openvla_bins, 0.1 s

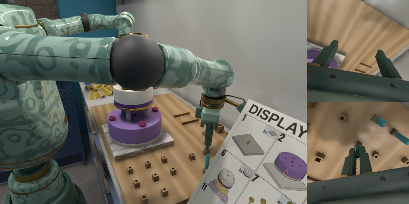R 173 119 626, 1 92 40, -35 38 -86, 9. L -104 -157 948, 11 96 26, 79 -25 57, 80. Base. Camera 431, -1 -91 -40

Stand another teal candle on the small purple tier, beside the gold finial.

128 127 128 128 128 128 0 128 128 128 128 128 128 186 128 128 128
